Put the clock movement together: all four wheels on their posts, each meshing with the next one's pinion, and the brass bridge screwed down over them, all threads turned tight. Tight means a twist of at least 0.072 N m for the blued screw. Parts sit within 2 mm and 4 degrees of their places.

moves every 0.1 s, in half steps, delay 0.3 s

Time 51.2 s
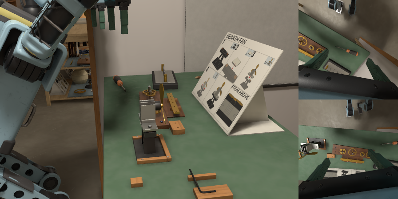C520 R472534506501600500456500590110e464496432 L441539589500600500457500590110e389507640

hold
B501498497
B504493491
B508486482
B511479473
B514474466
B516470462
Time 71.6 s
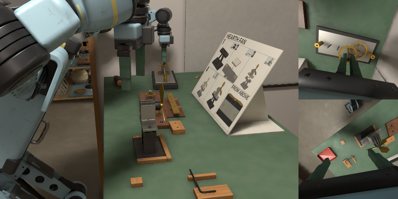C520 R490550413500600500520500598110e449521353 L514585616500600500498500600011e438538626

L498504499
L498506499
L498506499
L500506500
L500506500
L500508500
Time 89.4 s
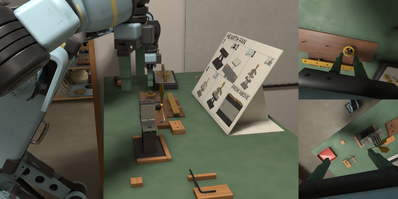C520 R490550413500600500520500598110e449521353 L498594543500600499497501600030e459536611

L500522500
L500510500
L500504500
hold
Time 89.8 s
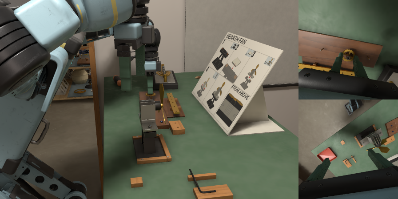C520 R490550413500600500520500598110e449521353 L498600544500600500497500600030e460539611

hold
L500500500500500500470
hold
hold
hold
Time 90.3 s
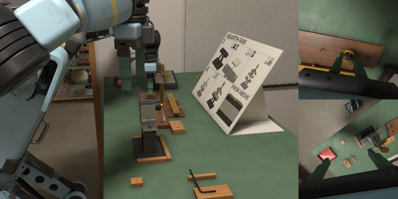C520 R490550413500600500520500598110e449521353 L498601544500600500497500600030e460540611

hold
hold
L500484500
L500466500
L502444504e493466499
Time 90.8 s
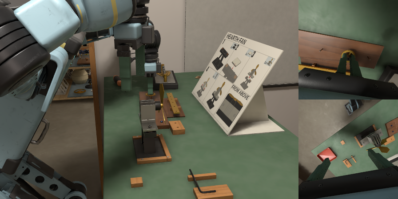C520 R490550413500600500520500598110e449521353 L498601544500600500497500600011e460540611

L505430510
L512428532
L521436558
L527456579
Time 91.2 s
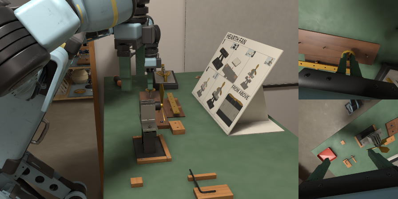C520 R490550413500600500520500598110e449521353 L498592544501600499497501600011e458534611

L530478590
L532492594
L531498596503500500500e468506525
L531500596e472504520
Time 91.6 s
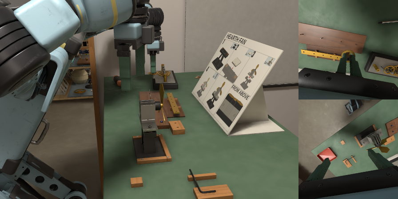C520 R490550413500600500520500598110e449521353 L502580556500600499497501600011e453532615

L530502593e478508516
L529504589e485508511
L527504582
L523508568
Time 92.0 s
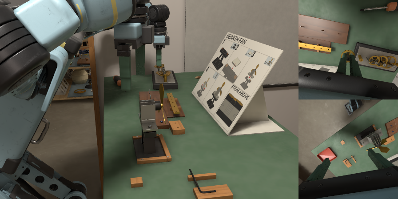C520 R490550413500600500520500598110e449521353 L509579579500600499497501600011e444535622

L516514551
L509516529
L505518510
L502512501
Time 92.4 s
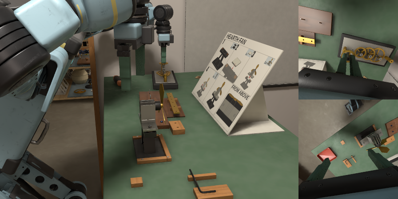C520 R490550413500600500520500598110e449521353 L514581596500600499497501600011e442537623

hold
L498500499
hold
hold
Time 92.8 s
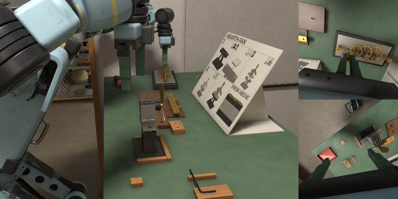C520 R490550413500600500520500598110e449521353 L514584599500600500497500600011e442538624

L500504500
L500506500
L500506500
L500506500
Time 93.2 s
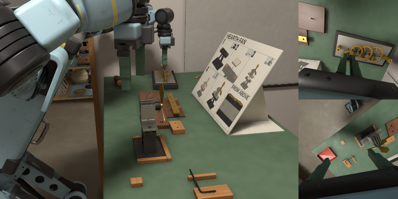C520 R490550413500600500520500598110e449521353 L514584598500600500497500600011e442538624

L500506500
L500508500
L500510500
L498510499
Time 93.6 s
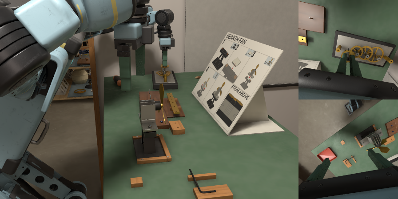C520 R490550413500600500520500598110e449521353 L514586598500600500497500600011e442538624

L498510499
L500512500
L500512500
L500510500
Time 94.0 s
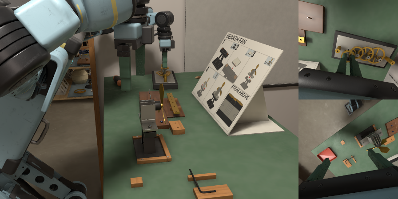C520 R490550413500600500520500598110e449521353 L514588598500600500497500600011e442539624

L500510500
L500512500
L501512498
L501510498
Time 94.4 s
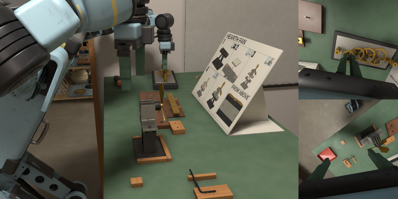C520 R490550413500600500520500598110e449521353 L514590598500600500497500600011e442540624

L498510499
L498510499
L498512499e498496499
L498512499
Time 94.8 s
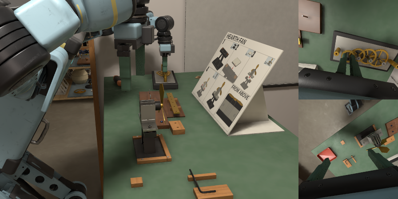C520 R490550413500600500520500598110e449521353 L514593598500600500497500600011e442541624

L498508499
L498508499
L498506499
L498504499
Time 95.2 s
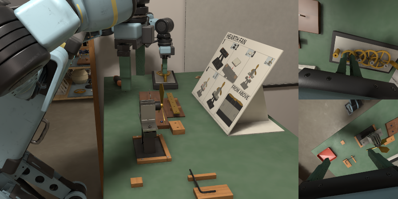C520 R490550413500600500520500598110e449521353 L514595598500600500497500600011e442541624

hold
hold
L500500500500500500500
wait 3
L500500500500500500511
hold
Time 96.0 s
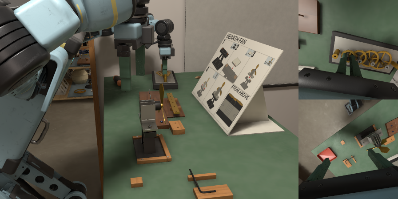C520 R490550413500600500520500598110e449521353 L514596598500600500497500600010e442541624

hold
hold
L500494500
L500484500
L500474500
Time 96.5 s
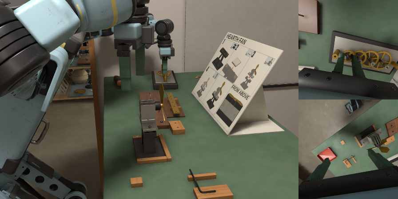C520 R490550413500600500520500598110e449521353 L514596598500600500497500600021e442541624

L500474500
L500480500
hold
hold
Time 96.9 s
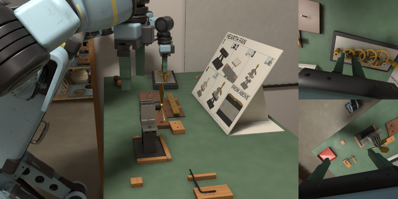C520 R490550413500600500520500598110e449521353 L514592598500600500497500600021e442541624

hold
L502488486500500500523
L502478470500504500500
L502480446500522500500
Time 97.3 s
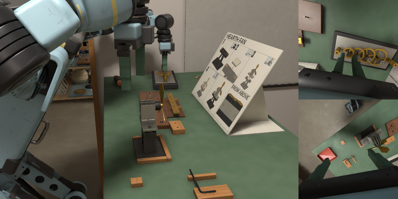C520 R490550413500600500520500598110e449521353 L514590598500600500497500600021e442540624

L502488425500542500500
L504494410500558500500e538484472
L505496403499568502500
L505498400500572500500
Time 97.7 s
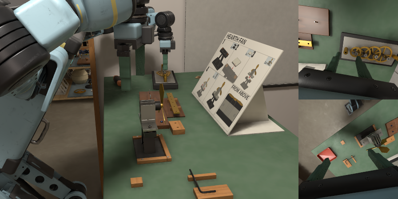C520 R489550413500600500520500598110e449521353 L515586587500600500514500599044e446538621

L507500400500572500500
L506500402500572500500
L505500400500570500500e550496448
L505500400498570499500e547494446
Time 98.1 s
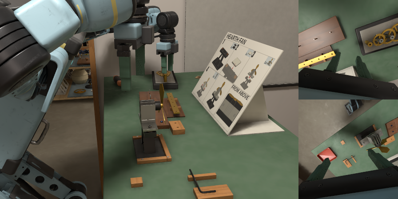C520 R490550413500600500520500598110e449521353 L517586568500600500557500582044e454536616

L506502402497570500500e547494440
L505508406499568502500
L504512413500558500500
L503526433498534499500
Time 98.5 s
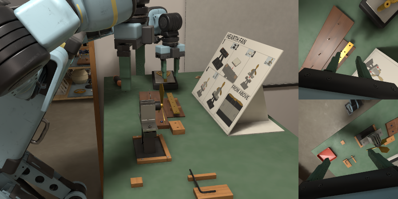C520 R490551413500600500520500598110e449521353 L518586546500600500592500540044e465535605

L501534456498512499500
L500534479
L501528493
L500516500
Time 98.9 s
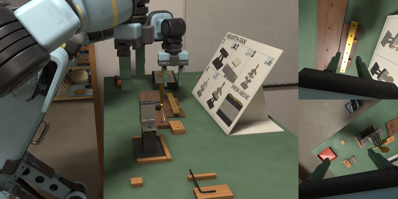C520 R490550413500600500520500598110e449521353 L520591529499600500600501506044e475538591

hold
hold
hold
L500514500
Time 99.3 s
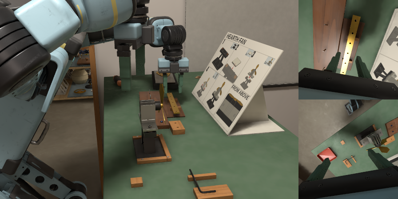C520 R490550413500600500520500598110e449522353 L520595528500600500600500506044e475540591

L500532500500498500500
L499544502e500518503
L497546500e500518503
L498536499e501512498
L500526500
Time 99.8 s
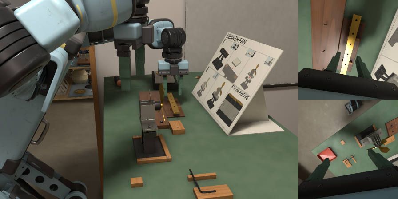C520 R490550413500600500520500598110e449521353 L520600528500600500600500507044e476543591

hold
L499506502
hold
hold
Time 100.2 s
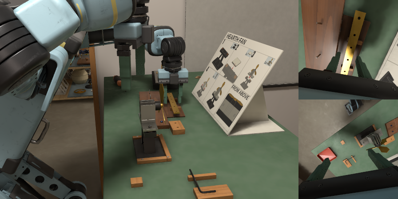C520 R490550413500600500520500598110e449521353 L519607528499600500600501507044e476545591

L500500500500500500460
L500500500500500500460
L500500500500500500463
hold
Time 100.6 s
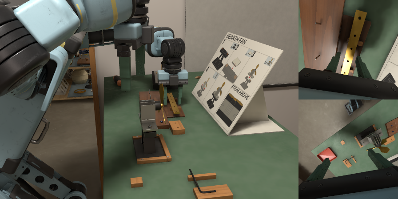C520 R490550413500600500520500598110e449521353 L519607528500600500600500507037e476545591

hold
hold
L500484500
L500462500
L502438504
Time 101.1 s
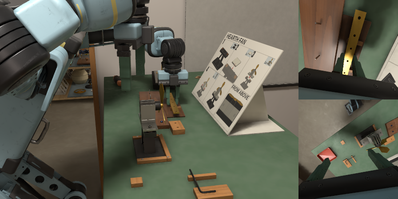C520 R490550413500600500520500598110e449521353 L519607528500600500600500507022e476545591

L501422511500498500500
R500500500 L499422528500488500500
Re500502500 L499434544500476500500e478464528
L499456550500460500500e475470531
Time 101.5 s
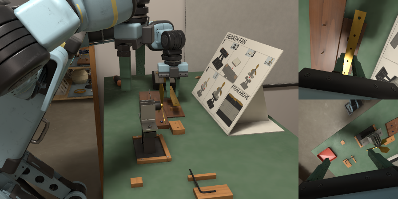C520 R490550413500600500520500598110e449521353 L519597529500600500600500507022e475542591

L499474550502448501500
L498484551502442501500
L498492551500440500500
L498496551500440500500
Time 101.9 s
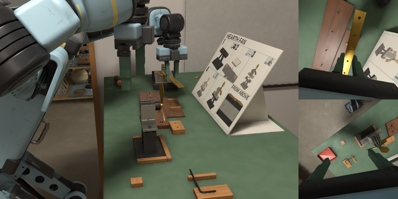C520 R490550413500600500520500598110e449521353 L519584539500600500593500535022e470534598

L498498551500440500500
L498498551500440500500e472490529
L498498554502440501500
L498498554502440501500
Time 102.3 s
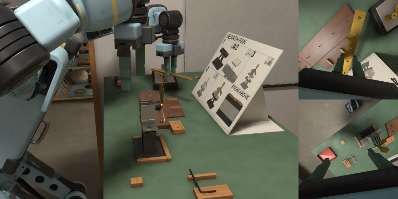C520 R490550413500600500520500598110e449521353 L518583549500600500572500570022e465534604

L499498552500440500500
L498500551501440498500
L498500551501440498500
L498498551500440500500e476500521
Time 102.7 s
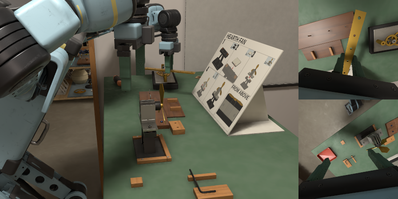C520 R490550413500600500520500598110e449522353 L517583563500600500527500596022e458534611

L496498553500440500500e473496522
L498498551500440500500e476496519
L499500552500440500500e477500517
L499498552500440500500e477502517
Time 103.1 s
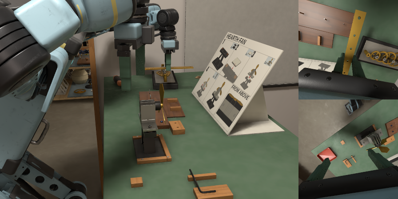C520 R490550413500600500520500598110e449521353 L516583574500600501481500598022e452534616

L498498551500440500500e478502516
L496498553500440500500e478504516
L496500553501440498500e480502514
L499500552501440498500e482498511
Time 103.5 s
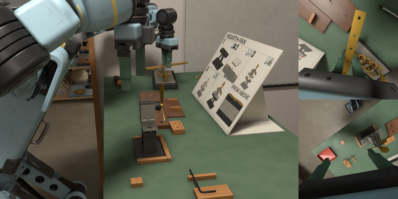C520 R490550413500600500520500598110e449521353 L516583586500600500439500579022e447534620

L499498552500440500500
L498500551500440500500
L498502551501442498500
L498504551500444500500
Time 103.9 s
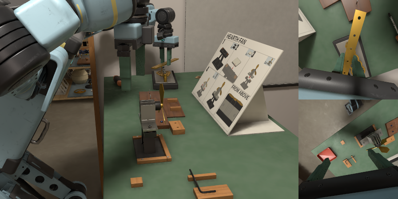C520 R490550413500600500520500598110e449521353 L515583596500600501412500548022e444534622

L498506548500450500500
L497516546501470498500
L497526540
L499530523500500500500
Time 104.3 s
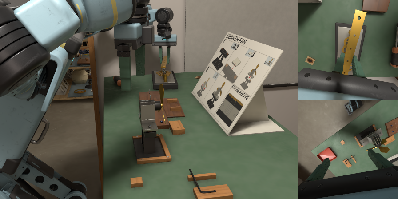C520 R490550413500600500520500598110e449521353 L514584608500600501400500502022e439536625

L501524508e496502502
L500512500
L500502497
hold
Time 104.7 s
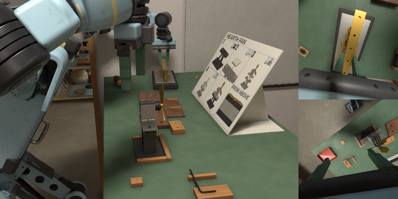C520 R490550413500600500520500598110e449521353 L514590614500600501400500497022e438538626

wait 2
L500502500497500500500
L500506500
L500508500
L500506500
